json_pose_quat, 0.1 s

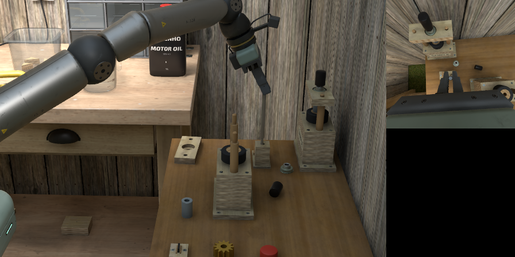R 700 435 213, 44 -1 -90, -2 -100 0, 9. Camera 578 -954 748, -4 91 -42, 100 4 -1
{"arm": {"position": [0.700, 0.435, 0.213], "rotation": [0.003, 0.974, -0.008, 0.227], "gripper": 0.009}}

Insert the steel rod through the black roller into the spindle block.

{"arm": {"position": [0.697, 0.434, 0.237], "gripper": 0.000}}
